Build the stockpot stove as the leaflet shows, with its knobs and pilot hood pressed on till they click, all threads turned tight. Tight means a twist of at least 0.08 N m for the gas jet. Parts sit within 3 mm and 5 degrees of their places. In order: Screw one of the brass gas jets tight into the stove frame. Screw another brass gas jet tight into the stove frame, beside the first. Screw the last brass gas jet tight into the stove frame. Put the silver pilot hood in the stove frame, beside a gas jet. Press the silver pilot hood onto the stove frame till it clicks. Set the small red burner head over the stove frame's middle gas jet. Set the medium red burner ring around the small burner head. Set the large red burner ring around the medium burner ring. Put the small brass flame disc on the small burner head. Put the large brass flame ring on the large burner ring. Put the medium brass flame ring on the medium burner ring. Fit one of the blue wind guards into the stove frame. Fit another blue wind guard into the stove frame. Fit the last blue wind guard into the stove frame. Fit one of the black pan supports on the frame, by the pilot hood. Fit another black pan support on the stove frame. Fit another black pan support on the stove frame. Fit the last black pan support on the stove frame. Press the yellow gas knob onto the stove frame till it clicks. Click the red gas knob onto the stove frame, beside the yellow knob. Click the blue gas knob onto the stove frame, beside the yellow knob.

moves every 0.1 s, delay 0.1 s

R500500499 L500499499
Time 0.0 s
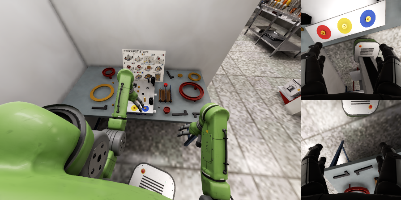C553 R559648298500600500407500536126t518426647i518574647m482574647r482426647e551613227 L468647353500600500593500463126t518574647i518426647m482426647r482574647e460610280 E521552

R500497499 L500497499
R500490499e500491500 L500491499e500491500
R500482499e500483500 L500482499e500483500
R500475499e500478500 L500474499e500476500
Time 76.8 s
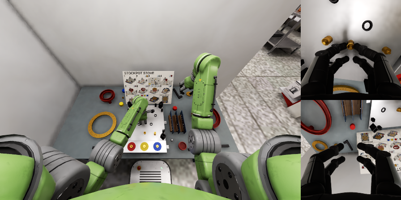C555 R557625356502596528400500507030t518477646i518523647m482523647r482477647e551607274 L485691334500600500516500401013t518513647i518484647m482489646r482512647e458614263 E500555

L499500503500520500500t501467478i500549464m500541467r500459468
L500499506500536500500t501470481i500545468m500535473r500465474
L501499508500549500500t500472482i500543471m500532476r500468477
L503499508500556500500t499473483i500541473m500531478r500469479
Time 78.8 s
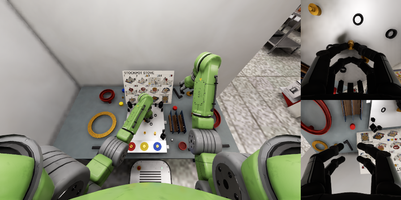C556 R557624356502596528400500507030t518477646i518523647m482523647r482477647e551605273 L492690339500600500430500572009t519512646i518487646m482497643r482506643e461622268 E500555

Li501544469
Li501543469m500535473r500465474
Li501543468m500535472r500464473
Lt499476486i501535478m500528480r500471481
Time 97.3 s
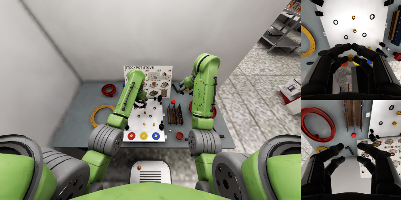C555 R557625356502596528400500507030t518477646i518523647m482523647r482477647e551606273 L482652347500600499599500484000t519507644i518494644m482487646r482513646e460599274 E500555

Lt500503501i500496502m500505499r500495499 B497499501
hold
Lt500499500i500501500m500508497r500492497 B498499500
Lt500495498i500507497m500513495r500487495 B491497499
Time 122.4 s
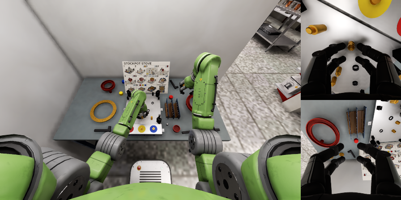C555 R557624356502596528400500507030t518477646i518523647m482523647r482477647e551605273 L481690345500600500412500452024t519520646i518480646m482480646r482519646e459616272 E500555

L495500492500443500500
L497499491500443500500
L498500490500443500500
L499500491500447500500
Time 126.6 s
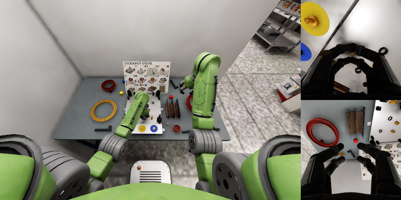C555 R558624356502596528400500507030t518477646i518523647m482523647r482477647e552605274 L486691344500600499437501578000t520504641i518498642m482496642r482504642e461620273 E500555

Lt499500499i500506496m500507496r500492496
Lt499514505i500485504m500487504r500513504
Lt499516505i500482505m500485504r500515504
Lt499516505i500480505
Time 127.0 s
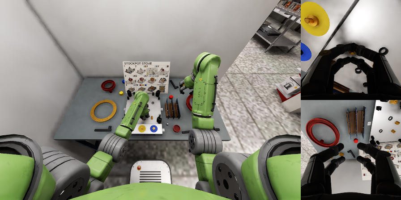C555 R557624356502596528400500507030t518477646i518523647m482523647r482477647e552605274 L486691343499600499437501578000t520507643i518496642m482493643r482506643e461620272 E500555

Lt498509501i500489502
Lt499502500i500497500
R501498496 L499496497t500498499i500501499
R512500494500504500500 L498487497i500502500
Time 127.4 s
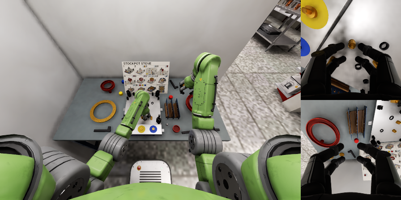C556 R557624355502596527400500507030t518477646i518523647m482523647r482477647e551605272 L487690344500600500437500578030t518523647i518478647m482481646r482519647e460620271 E500555

R528503493500508500500 L501476498500502500500t500498500i500502500
R546507491500513500500 L511463496500509500500
R557509489500515500500 L523455492500517500500
R553509489500514500500 L534451488500526500500
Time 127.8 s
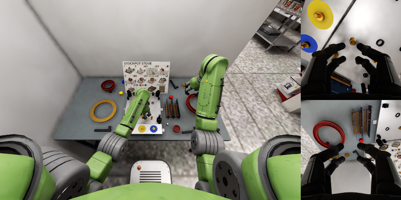C555 R568626354505596527402500517030t518477646i518523647m482523647r482477647e555606272 L489681344500600500441500581025t518520647i518480647m482480646r482520647e461617271 E500555

R539506491500510499500 L543453485500534500500
R520502495500506499500 L552466481499542500500
R506500497 L559483478499547500500
L560504477499548500500
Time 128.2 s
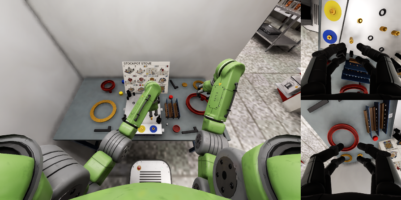C555 R585629350508596526405500532030t518477646i518523647m482523647r482477647e558608271 L505663338500600500483500599024t518520647i518480647m482480646r482520647e466611272 E500555

L557521479500546500500
L548538482500539499500
L538548485500531499500
L526545489500522499500
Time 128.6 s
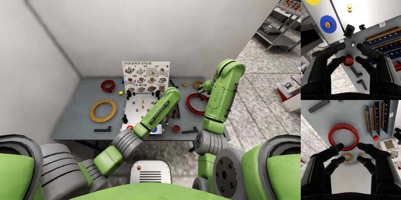C555 R585629350509596526405500533030t518477646i518523647m482523647r482477647e558608271 L529670330499600500545501589024t518520647i518480647m482480646r482520647e477614273 E500555

L517534492501514499500
L508519496501507498500
hold
hold
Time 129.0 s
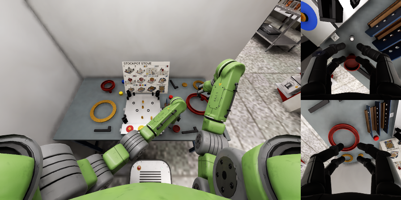C555 R585629350509596526405500532030t518477646i518523647m482523647r482477647e558608271 L537684326499600500564501577024t518520647i518480647m482480646r482520647e481619273 E500555

Re501504503 Le501505501
L499500499500500500500
hold
L500501499t500502500i500497500m500497500r500503500e501494501
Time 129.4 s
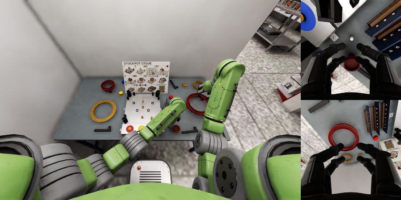C555 R585629350509596526405500532030t518477646i518523647m482523647r482477647e558609272 L537685327500600500565500576024t518520647i518480647m482480646r482520647e481620273 E500555

L499510500t500504500i500496500m500496500r500504500
L499520501
L498528500
L499527500r500501500
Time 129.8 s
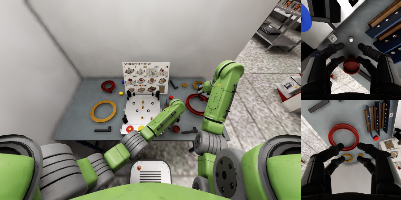C555 R585630350509596526405500532030t518477646i518523647m482523647r482477647e558610272 L537691327499600500565501576031t518523647i518477647m482477647r482523647e482620274 E500555

L498523500
L499517499
L499508499
hold
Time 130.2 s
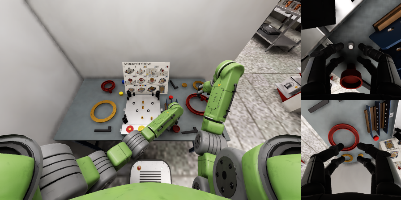C555 R585630350509596526405500532030t518477646i518523647m482523647r482477647e558610271 L537701327500600500565501576032t518524647i518476647m482476647r482524647e483623275 E500555

L499499499
hold
Lt500497500i500503500m500503500r500497500
Lt500491500i500508500m500508500r500492500
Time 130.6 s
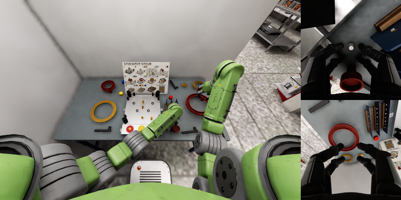C555 R585630350509596526405500532030t518477646i518523647m482523647r482477647e558610272 L537701327500600500565500576032t518524647i518476647m482476647r482524647e483623275 E500555

Lt500488500i500512500m500512500r500488500
Lt500497499i500504499m500504499r500496499
Lt500494498i500510497m500510497r500490497
Lt500491496i500514495m500512495r500488495
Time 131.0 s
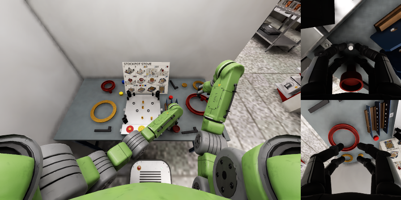C555 R585630350509596526405500532030t518477646i518523647m482523647r482477647e558610272 L537701327500600500565500576016t518516647i518484647m482485646r482515646e483623275 E500555

L499497499
L499487499t500490496m500507497r500493497
L499474499
L499457499i500512495
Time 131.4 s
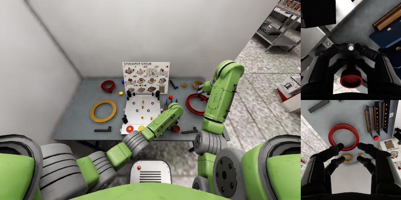C555 R585630350509596526405500532030t518477646i518523647m482523647r482477647e558610271 L537698327500600500565500576013t518514646i518486646m482494643r482506643e482623274 E500555

L498443500500497500500t500491497
L490440504500484500500
L481447508500470500500
L472466512499458501500
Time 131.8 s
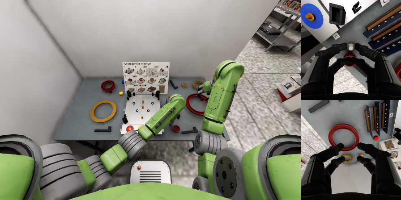C555 R585630350509596526405500532030t518477646i518523647m482523647r482477647e558610272 L536679328501600501558499581013t518514646i518486646m482494643r482506643e480617273 E500555

L468484515499450501500
L466496516499446501500
L466499516499446500500
L466500515500446500500
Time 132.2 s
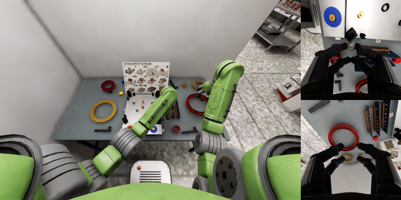C555 R585630350509596526405500532030t518477646i518523647m482523647r482477647e558610272 L523670335500600500486500599013t518514646i518486646m482494643r482506643e475612274 E500555

L466500515500446501500
L466501514500446501500
R499499499 L468503514500450500500
L476512510500463500500
